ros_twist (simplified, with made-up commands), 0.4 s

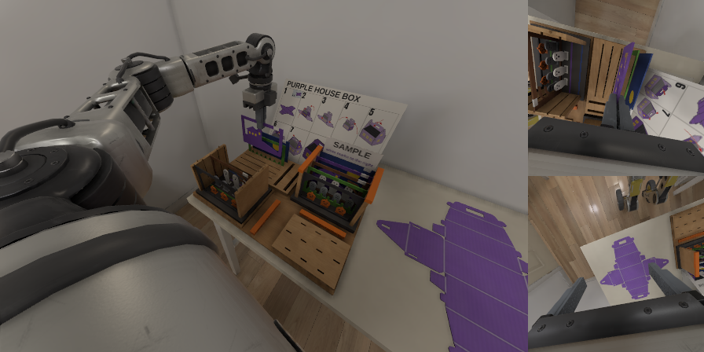R 342 -316 427, 0 0 -100, 0 100 0, 110. L 489 433 187, 0 0 -100, 99 12 0, 2. Base. Head 43 45. Camera 99 56 483, 52 48 -71, 68 -73 0

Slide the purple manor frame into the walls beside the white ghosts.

right_twist: {linear: {x: 0.000, y: 0.000, z: 0.000}, angular: {x: 0.00, y: 0.00, z: 0.00}}
right_gripper: {position: 0.110}
left_twist: {linear: {x: -0.082, y: -0.018, z: 0.152}, angular: {x: 0.01, y: -0.07, z: 0.00}}
left_gripper: {position: 0.000}
cmd_vel: {linear: {x: 0.000, y: 0.000}, angular: {z: 0.000}}
head: {pan: 0.00, tilt: 0.00}
